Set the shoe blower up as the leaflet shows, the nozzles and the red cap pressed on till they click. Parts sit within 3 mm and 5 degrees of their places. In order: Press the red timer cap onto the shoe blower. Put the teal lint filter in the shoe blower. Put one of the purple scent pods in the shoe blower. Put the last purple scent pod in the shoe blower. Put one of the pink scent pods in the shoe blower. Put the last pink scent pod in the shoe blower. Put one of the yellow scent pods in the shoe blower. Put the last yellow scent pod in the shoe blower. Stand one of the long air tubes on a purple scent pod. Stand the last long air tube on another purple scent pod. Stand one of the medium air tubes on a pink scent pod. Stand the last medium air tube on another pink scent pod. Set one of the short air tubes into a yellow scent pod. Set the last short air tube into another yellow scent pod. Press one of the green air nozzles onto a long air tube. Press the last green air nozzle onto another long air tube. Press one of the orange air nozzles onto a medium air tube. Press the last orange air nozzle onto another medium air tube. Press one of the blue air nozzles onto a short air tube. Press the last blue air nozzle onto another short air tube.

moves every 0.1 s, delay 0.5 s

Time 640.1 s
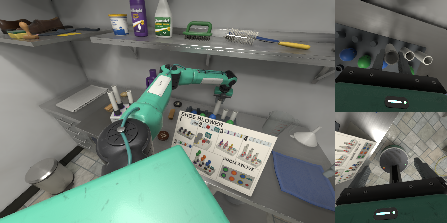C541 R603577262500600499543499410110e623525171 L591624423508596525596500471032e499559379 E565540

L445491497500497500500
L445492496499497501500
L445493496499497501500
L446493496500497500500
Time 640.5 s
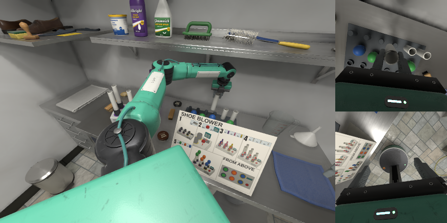C541 R603577262499600499543499410110e623525172 L582614422507596526596500473032e491554381 E565540

L445492497500497500500
L445492497500497500500
L446493496499497501500
L446493496499497501500
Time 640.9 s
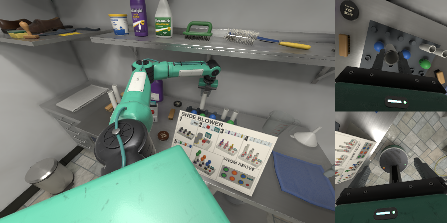C541 R604576262500600499543499410110e624525172 L560610421506596526597500477032e469555382 E565540

L446493497500497500500
L446492497500497500500
L446492496500497500500e462511478
L446492496500497500500e463514476
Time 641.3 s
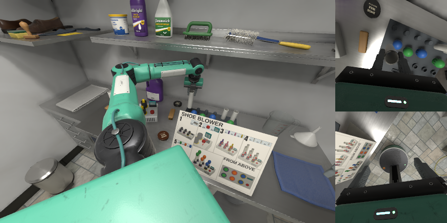C541 R604576262500600499543499410110e624526171 L536608420505596526598500482032e447557378 E565540

L445493497500497500500
L445493497500497501500
L445493497500497501500
L446492497500497500500e473511473
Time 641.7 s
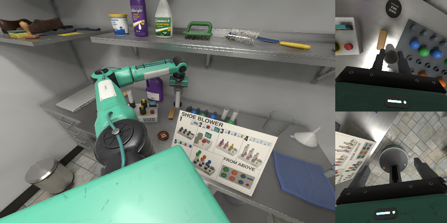C541 R604576262500600499543499410110e624526172 L513605419504596526599500486032e428560370 E565540

L446492496500497500500e475513472
L446493496500497500500
L446493497500497500500
L445493497500497501500
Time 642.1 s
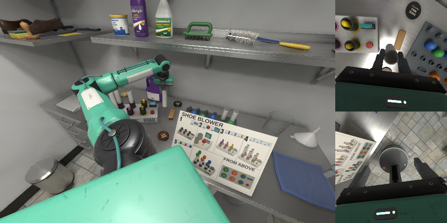C541 R604577262500600499543499410110e624526172 L490603418503596526600500490032e412566358 E565540

L446494497500497501500e482507473
L446496497500497500500e484508473
L447497497500496500500e486505475
L450499497500496500500e488503477
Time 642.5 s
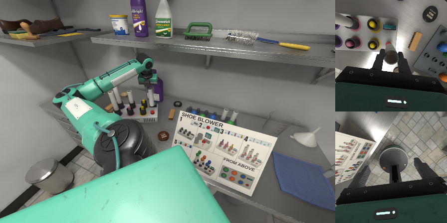C541 R604577262500600499543499410110e625526172 L467601417502597526600499495032e400571345 E565540

L460500497500497501500e491503482
L471501497500497501500
L484500498
hold
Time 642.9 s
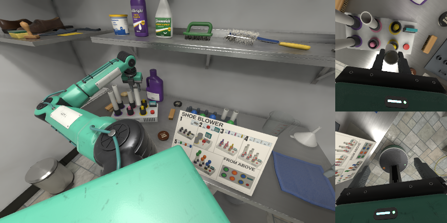C541 R604577262500600499543499410110e624526172 L443599416501597526600500499032e391574332 E565540

hold
hold
L500507498501500499500
L500516498
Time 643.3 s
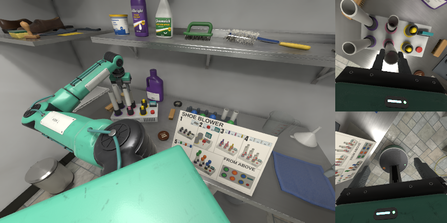C541 R604576262500600499543499410110e625526172 L428600415499597525600500504032e387575324 E565540

L499520498
L499521499
L500522499e501508498
L500522498e501510497
L499519498
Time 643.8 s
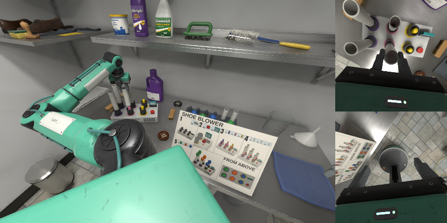C541 R604577262500600499543499410110e624526172 L428601415499597526600500504032e387575323 E565540

L499515498
L499507498
hold
hold
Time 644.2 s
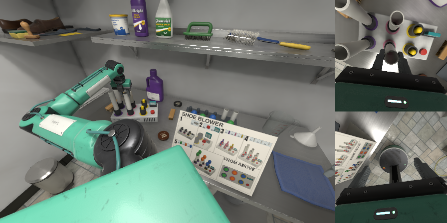C541 R604577262500600499543499410110e625526172 L428611416499597526600500504032e386578321 E565540

L500500499
L500500499500500500513
hold
hold
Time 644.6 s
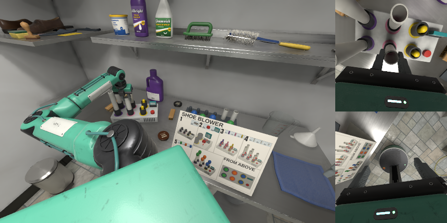C541 R604577262500600499543499410110e625526172 L428617416499596526600500504032e386580320 E565540

hold
L499495498
L499481498
L501467499
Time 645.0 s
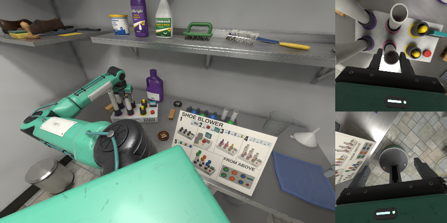C541 R604577263500600499543499410110e625526172 L428618416499596526600500504045e386580320 E565540

L509463499500501500500e504491513
L519467499500502500510
L536480499499503500500
L549492498499503500500e512494526
